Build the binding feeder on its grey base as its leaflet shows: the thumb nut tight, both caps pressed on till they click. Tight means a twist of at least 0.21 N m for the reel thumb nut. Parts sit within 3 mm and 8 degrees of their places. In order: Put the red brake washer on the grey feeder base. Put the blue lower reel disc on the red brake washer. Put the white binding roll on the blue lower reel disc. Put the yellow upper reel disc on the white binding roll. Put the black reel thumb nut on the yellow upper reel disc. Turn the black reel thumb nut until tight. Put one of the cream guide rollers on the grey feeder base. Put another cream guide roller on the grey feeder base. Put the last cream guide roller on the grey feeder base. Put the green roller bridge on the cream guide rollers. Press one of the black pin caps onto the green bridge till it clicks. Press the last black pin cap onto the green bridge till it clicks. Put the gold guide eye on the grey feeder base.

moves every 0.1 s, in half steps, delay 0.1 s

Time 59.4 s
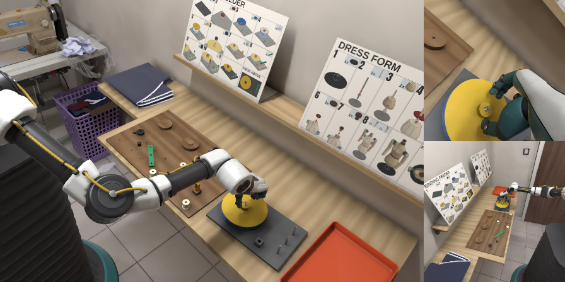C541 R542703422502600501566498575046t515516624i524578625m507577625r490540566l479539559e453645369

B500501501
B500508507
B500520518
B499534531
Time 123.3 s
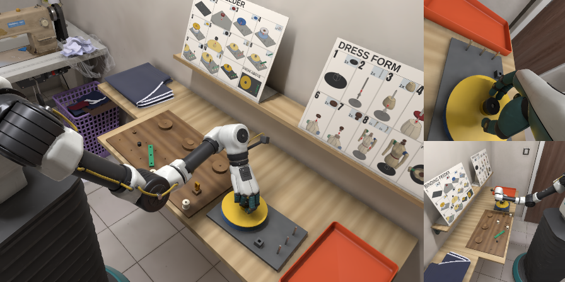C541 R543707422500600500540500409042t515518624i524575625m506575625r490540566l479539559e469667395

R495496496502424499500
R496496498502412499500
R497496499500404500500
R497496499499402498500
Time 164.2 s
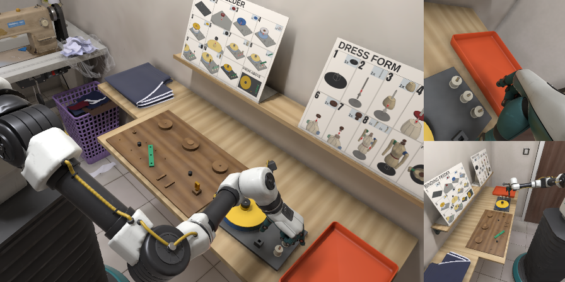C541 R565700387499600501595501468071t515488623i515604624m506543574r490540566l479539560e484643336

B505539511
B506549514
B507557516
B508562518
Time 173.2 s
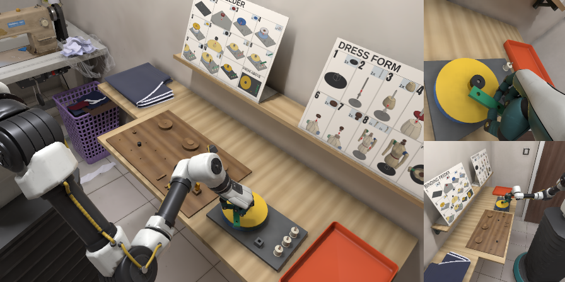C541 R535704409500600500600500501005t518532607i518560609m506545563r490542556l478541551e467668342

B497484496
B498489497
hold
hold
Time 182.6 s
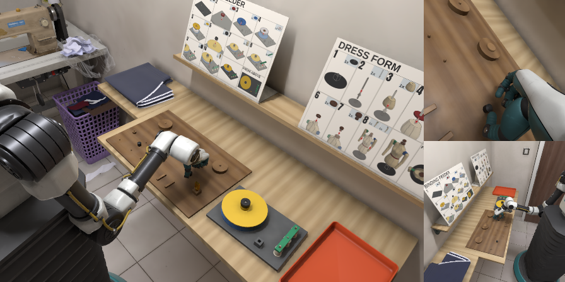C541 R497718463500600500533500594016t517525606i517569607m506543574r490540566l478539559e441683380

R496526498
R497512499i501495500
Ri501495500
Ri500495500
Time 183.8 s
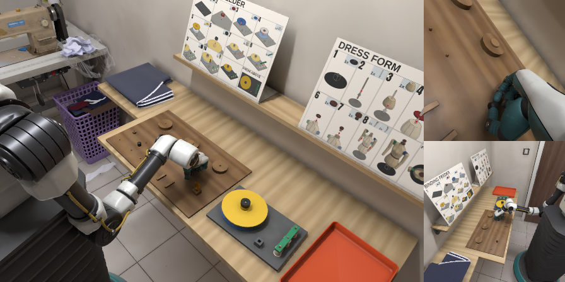C541 R497722463500600500533500594003t518533606i519558607m506543572r490540564l479539557e440684380

R507448492m500500497r500500497
R515452487500502500500t500503499m500500497l500500498
R524458482500504500500m500500497r500500497l500500498
R532468475500512500500m500500497l500500498
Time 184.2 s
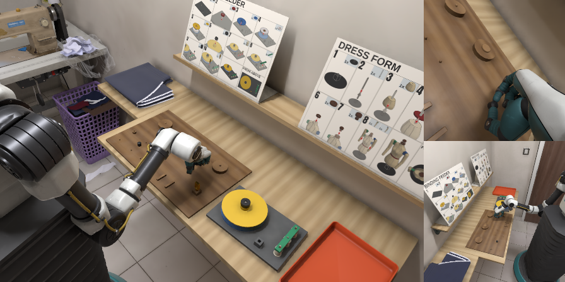C541 R500713461500600500533500594002t518533606i519559608m506543568r490540561l479540555e443683379

R538478469500526500500
R549484461500536500500m500500497r500501498l500501498
R565486452500540500500
R577484442500542500500
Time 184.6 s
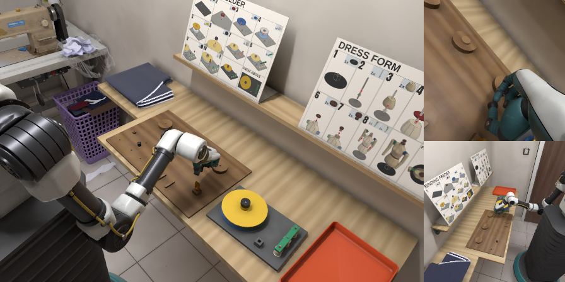C541 R508709455500600500549500587002t518533606i519559608m507543565r490540558l479540552e448683375

R582486437500542500500m500501498r500501498l500501499
R581486436499542498500
R582484435499542498500
R583484436499544498500m500501500r500502499
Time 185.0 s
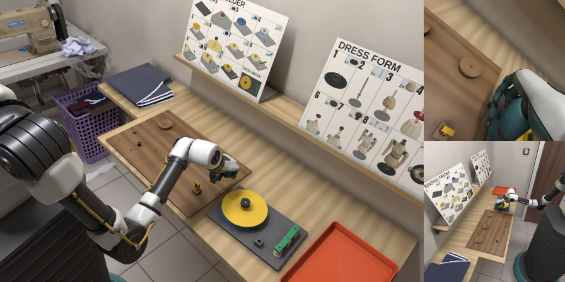C541 R524707443500600500571500570003t518533606i519559608m507544563r490541556l478541551e458680366

R583484436499544498500
R582484437500542500500
R583484436500542500500
R583484436500542500500
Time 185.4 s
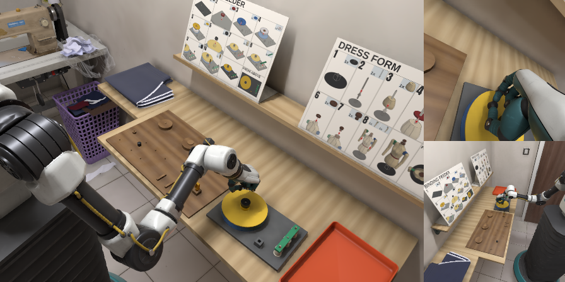C541 R541705431500600500588500548003t518533606i519559608m506545563r490543556l478541551e469675359

R582484437497544499500
R582484437497542499500
R582484437499542498500
R583484436499542498500
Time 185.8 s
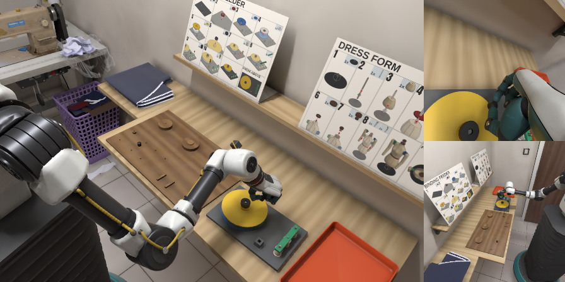C541 R557702419499600500598501521003t518533606i519559608m506545563r490543556l478541551e478669357

R582484437499544498500
R578484439499542498500
R571486443499540498500
R558498456499532498500
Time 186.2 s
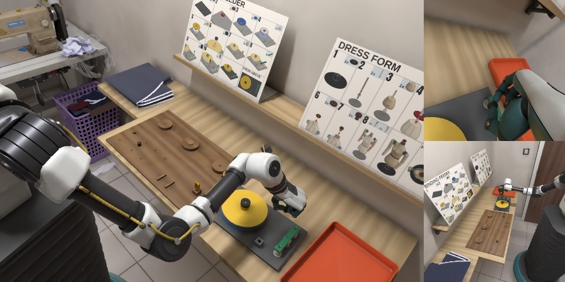C541 R574700408499600500600501493003t518533606i519559608m506545563r490543556l478541551e485663359

R541520467499522498500
R521540484500510500500
R507548492
R499536498
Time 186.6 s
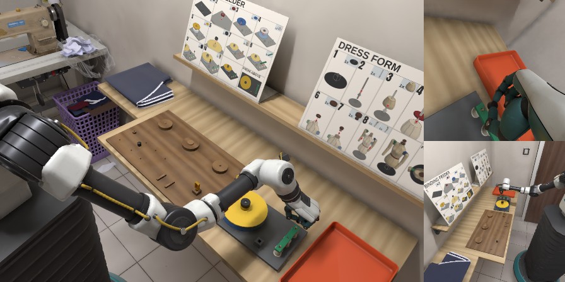C541 R582705402499600500598501480003t518533606i519559608m506545563r490543556l478541551e488660364

R496518500499500498500
hold
hold
hold
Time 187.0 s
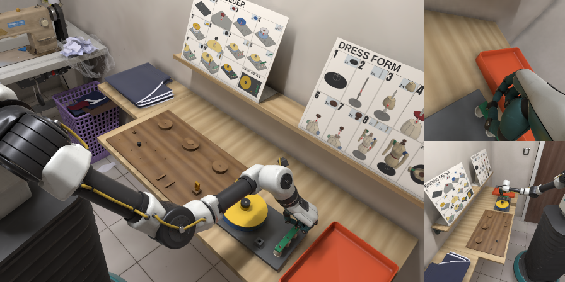C541 R582709402500600499598500480003t518533606i519559608m506545563r490543556l478541551e487661366

hold
hold
R496496498
hold
hold
R497494499
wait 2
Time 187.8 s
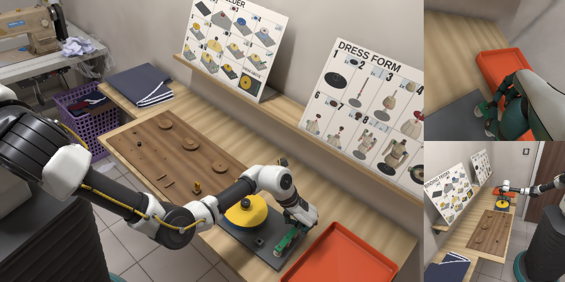C541 R582709402500600499598500480003t518533606i519559608m506545563r490543556l478541551e487661366

R496498500499500503500
R496500500497500506500
R496502500497500506500
R498502501
R498502501
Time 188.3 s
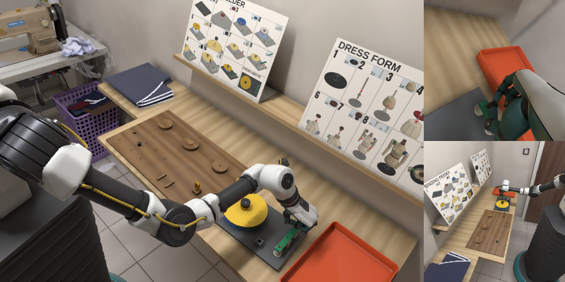C541 R581710402497600498598503480003t518533606i519559608m506545563r490543556l478541551e487660367

R497502499
R496504498
R496506498
hold
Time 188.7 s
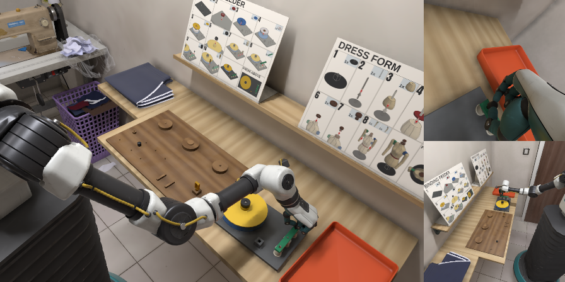C541 R581711402496600498598503480003t518533606i519559608m506545563r490543556l478541551e487660368

hold
hold
R497502502t500504498i501493497r499500501
R497508502t500510495i502488493m500499502l500500501
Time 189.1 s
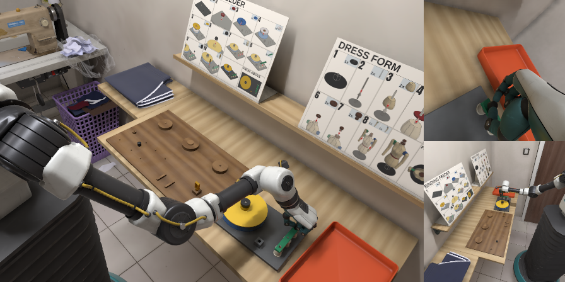C541 R581712402496600498598503480003t518533606i519558608m506545563r490543556l478541551e487661368

R497514499t501516491i503483489m500500501
R497516499
Rt503516491m500500499l501500499
R497512499m500500499r500500499
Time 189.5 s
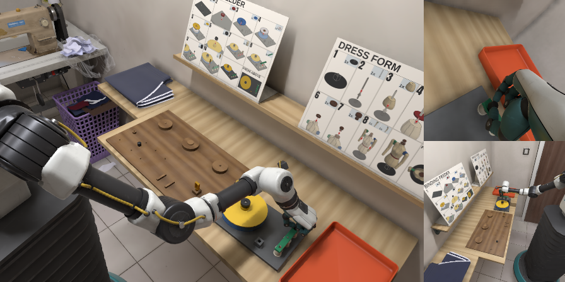C541 R581713402497600498598502480003t516534606i519558607m506545564r489543557l478541552e487661369

R497506499
R497500499
R497494499
R497490499
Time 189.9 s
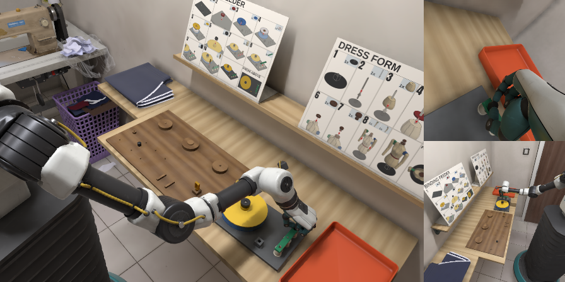C541 R581713402497600498598503480003t516534606i519558607m507545563r490543556l478541551e487661369

R497488499
hold
hold
R497492499
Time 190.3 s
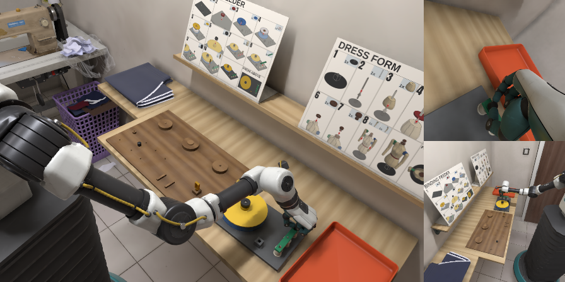C541 R581713402496600498598503480002t516534607i519558608m507545563r490543556l478541551e487661369

R497494499t503513493i502487491
Rt501505498i501495498
R497492499t500499500i500501500
Rt499496502i499503500
Rt500494501i499505499
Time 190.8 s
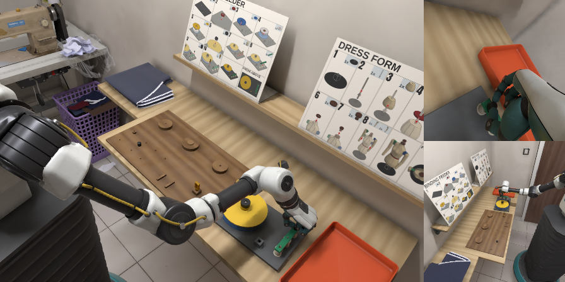C541 R581712402497600498598503480004t516533607i519559609m507545563r490543556l478541551e487661369

Rt500491499i498511499m500499505r500498503l500500503
Rt501495499m500498507r500498506l500499503
Rt501498499i499505500m500498507r500499504l501498506
Rm500500506r500500502l500499503
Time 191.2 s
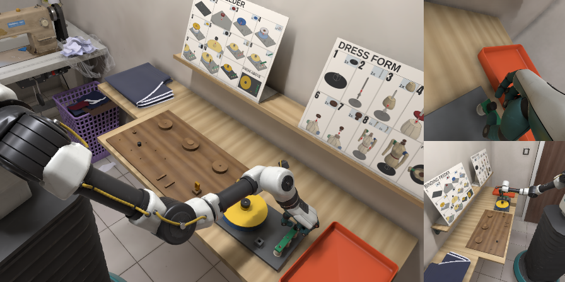C541 R581712402497600498598503480016t517524607i517569608m507543569r490541560l478541554e487661369

R496492500r500500502l500500503
R496482500m500501503l500500502
R497474499r500500502
R497472499r500500502l501500502
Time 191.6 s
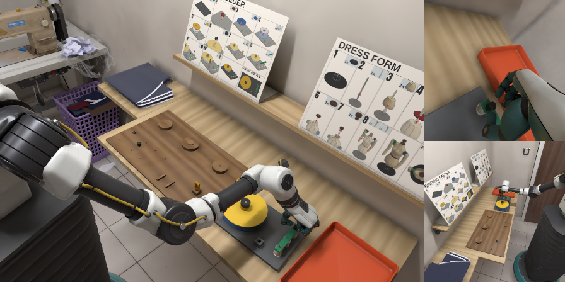C541 R581710402497600498598503480016t517525606i517569608m506544574r490541563l478540558e487661368

R497478499r500500502
Rr500500502
Rl500499501
Rr500499501
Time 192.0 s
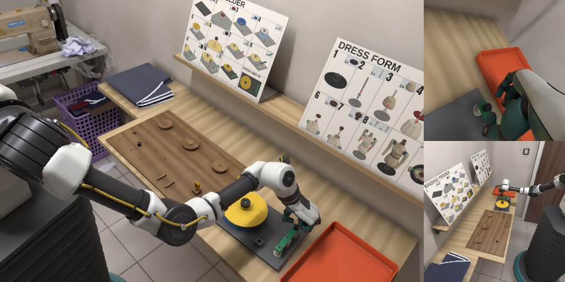C541 R581708402496600498598503480016t517525606i517569608m506544574r490541566l478539560e488660367

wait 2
B501506502
B502516505
B504528509
B505538513
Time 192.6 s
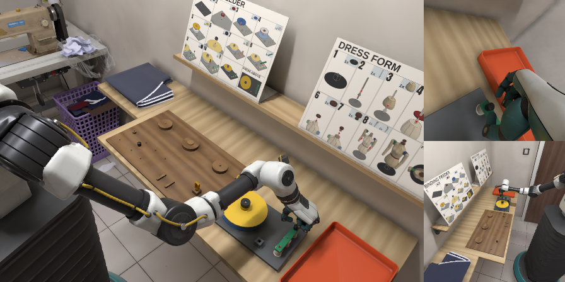C541 R580708404496600498598504481016t517525606i517569608m506544574r490540566l478539560e486660370

B507549516
B508556518
B508562520
B508567522
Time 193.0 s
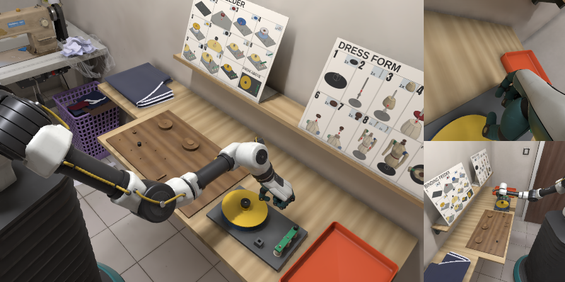C541 R563707425497600498599503485016t517525606i517569608m506544574r490540566l478539560e471660385

B509569523
B509568523
B508565522
R500498496 B508562520
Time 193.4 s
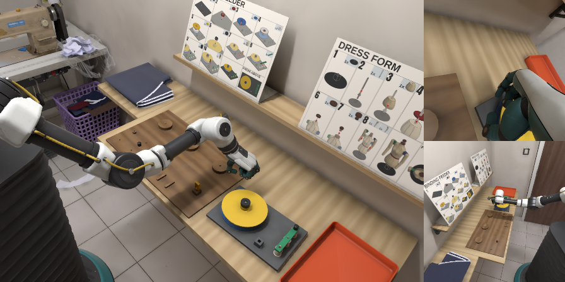C541 R537707454497600497600503491016t517525606i517569608m506544574r490540566l478539560e449660408

B507555518
B506547515
B505537512
B504526509
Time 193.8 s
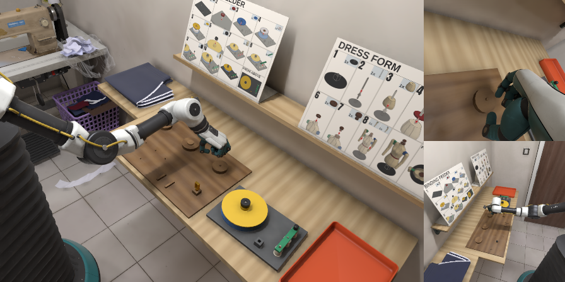C541 R515707476497600497600503497016t517525606i517569608m506544574r490540566l478539560e429660426

B502514505
hold
hold
hold
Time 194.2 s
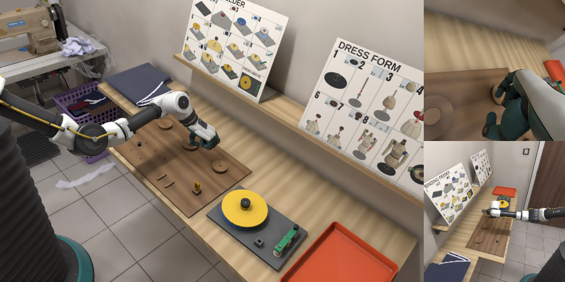C541 R507707483497600497600503498016t517525606i517569608m506544574r490540566l478539560e422660431

hold
hold
hold
hold
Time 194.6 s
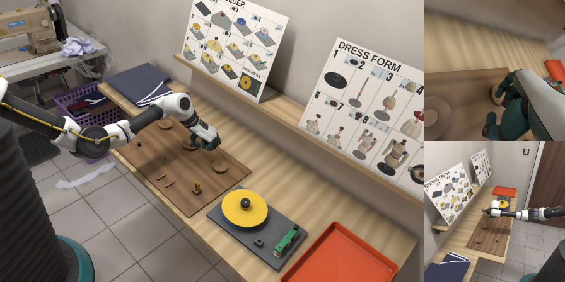C541 R508708482497600497600503498016t517525606i517569608m506544574r490540566l478539560e422660431

hold
hold
hold
hold
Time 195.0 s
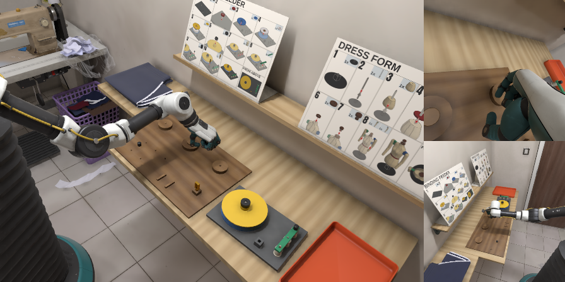C541 R508708482497600497600503498016t517525606i517569608m506544574r490540566l478539560e422660431

R473496506
R447500512
R415504521502502499500
R395504525
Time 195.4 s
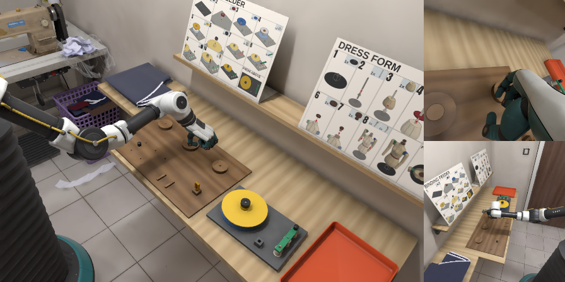C541 R504708483497600497600503498016t517525606i517569608m506544574r490540566l478539560e421662429

R379506530502504499500
R375506532501504497500
R375506532
R376506534502502499500
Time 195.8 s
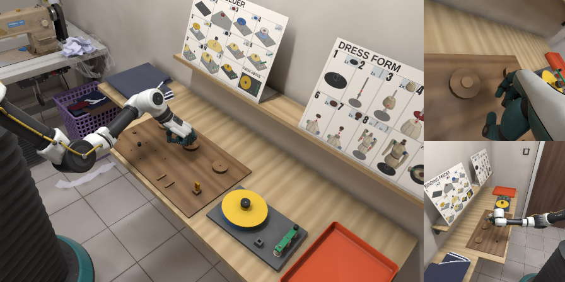C541 R483709488499600498600501496016t517525606i517569608m506544574r490540566l478539560e411671425

R378506533502502499500
R377508531502502499500
R382510531502502499500
R391516527
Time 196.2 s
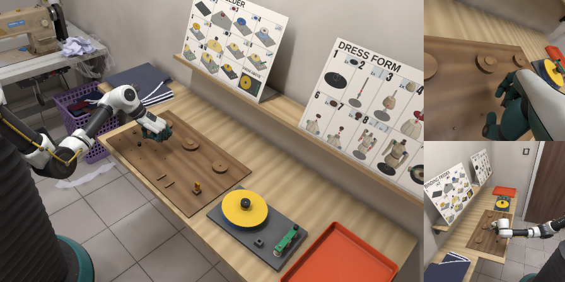C541 R460711494500600500600500495016t517525606i517569608m506544574r490540566l478539560e394680427

R429530520500502500500
R467540507
R494532501
hold
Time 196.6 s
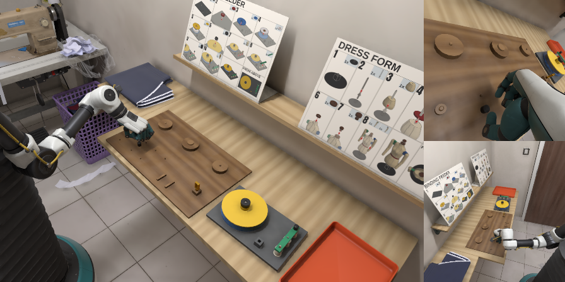C541 R445716497501600500600499493016t517525606i517569608m506544574r490540566l478539560e380683430

hold
hold
hold
hold
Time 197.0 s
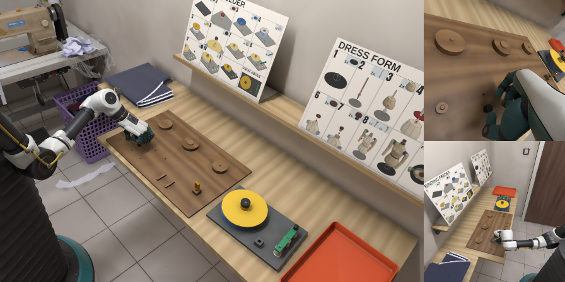C541 R445718497500600500600500493016t517525606i517569608m506544574r490540566l478539560e380683430

hold
R500498500
hold
R498498501
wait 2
R497512499
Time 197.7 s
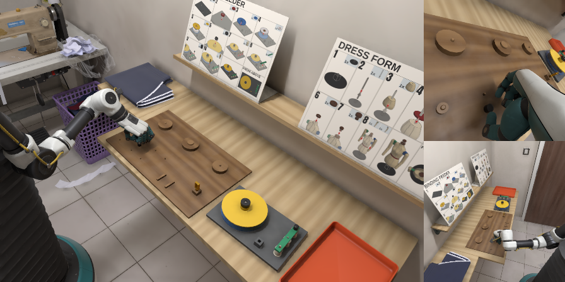C541 R445718497500600500600500493016t517525606i517569608m506544574r490540566l478539560e380683430

R496524498t500505500i500495500
R496524498
R497510499i500495500
R497502499500502500500t500502500i500495500
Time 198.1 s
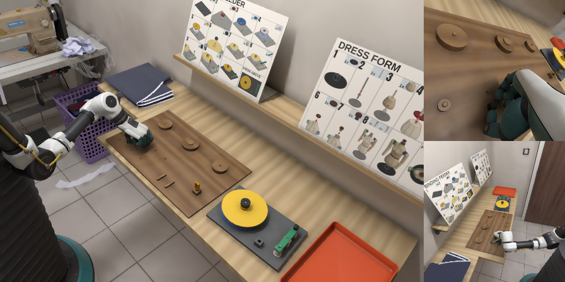C541 R445722497500600500600500493010t517529607i517565608m507544574r490540566l478539560e379684430

Ri500495500
Rt500502500i500495500
R498496501t500503500i500495500
Rt501504500i501495500
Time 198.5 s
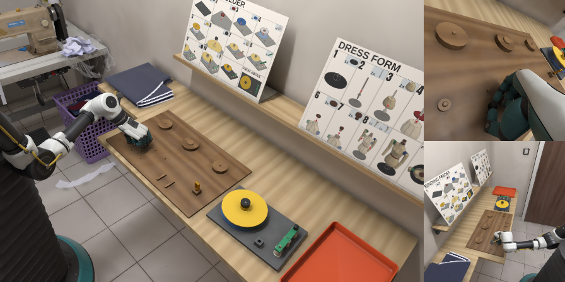C541 R445723497500600500600500492005t517531607i518559608m507544574r490540566l478539560e379684430

Rt500500499i500498499
Rt501503498i501497497m500500498r500500498l501501498
R497490499t501505497i501495496m500500497r500500497
R497476499i501496497m500500497r500500497l501500497
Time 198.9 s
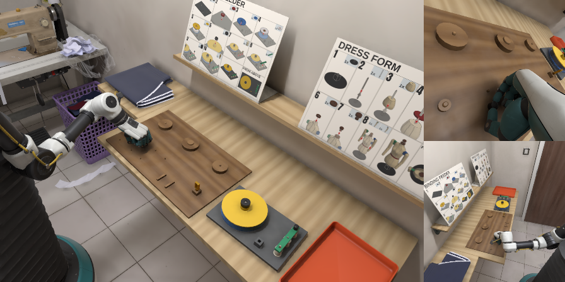C541 R445723497500600500600500492004t518532606i518558608m507544573r490540565l479539559e379684430

R498456501t500505498i501494498m500500497r500500497l501500497
R498436501m500500497r500500497
R498428501m500500497r500500497l500500498
R499434498t500504498m500500497r500501497l500500498
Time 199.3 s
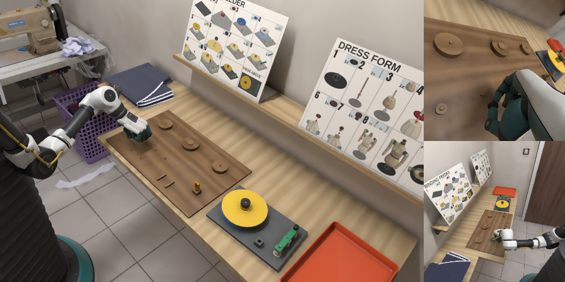C541 R445714497500600500600500492003t518533606i518558608m507544569r490540561l479539556e380683431

R499454498m500500497l500500498
Rm500500497r500501497l500501498
R498492501
R498496501t500503498m500501497r500501498l500501498
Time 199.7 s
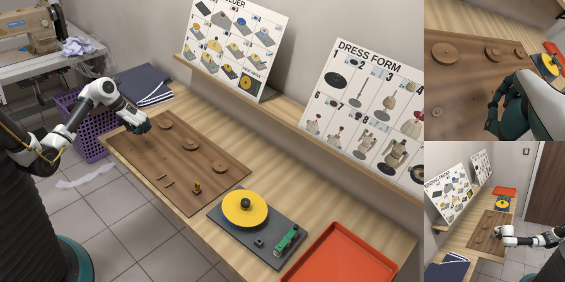C541 R445707497500600500600500492003t518533606i518558608m507544566r490541558l479540553e382683432

hold
hold
Rr499502499l500501499 B500495496
B500487489
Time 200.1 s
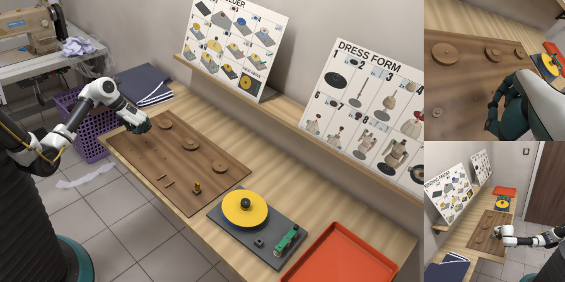C541 R445707497500600500600500492003t518533606i518558608m507545563r490542556l478541551e382683432

B500477480
B500469473
B500460466
B500454461
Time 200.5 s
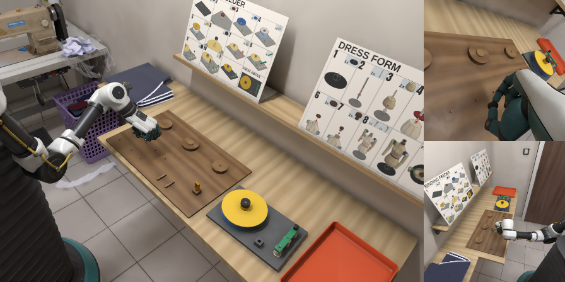C541 R458707486500600500599500486003t518533606i518558608m507545563r489543556l478542551e390683426

B500450457
B500449455
B499448455
B499448455
